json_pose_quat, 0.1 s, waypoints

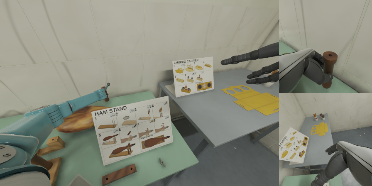R 523 -118 496, 50 56 -67, 36 -83 -42, 96, tips 15 -12 123, 21 106 124, 4 106 125. L 608 595 108, 70 8 -71, 11 -99 0, 25, tips 15 -26 124, 20 -66 125, 4 -66 125. Base. Head 26 37. Camera 147 38 616, 72 35 -61, 43 -90 0
{"right": {"position": [0.523, -0.118, 0.496], "rotation": [0.270, -0.906, -0.106, -0.307], "gripper": 0.096, "thumb": [0.015, -0.012, 0.123], "index": [0.021, 0.106, 0.124], "middle": [0.004, 0.106, 0.125]}, "left": {"position": [0.608, 0.595, 0.108], "rotation": [0.023, -0.923, -0.049, -0.380], "gripper": 0.025, "thumb": [0.015, -0.026, 0.124], "index": [0.020, -0.066, 0.125], "middle": [0.004, -0.066, 0.125]}, "base": [0.000, 0.000, 0.000], "head": [0.450, 0.650]}

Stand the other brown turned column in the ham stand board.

{"right": {"rotation": [0.270, -0.906, -0.106, -0.308]}, "left": {"position": [0.608, 0.596, 0.132], "rotation": [0.022, -0.924, -0.051, -0.378], "gripper": 0.011, "thumb": [0.016, -0.041, 0.120], "index": [0.020, -0.056, 0.122], "middle": [0.004, -0.061, 0.123]}, "base": [0.000, -0.001, 0.000], "head": [0.436, 0.649]}
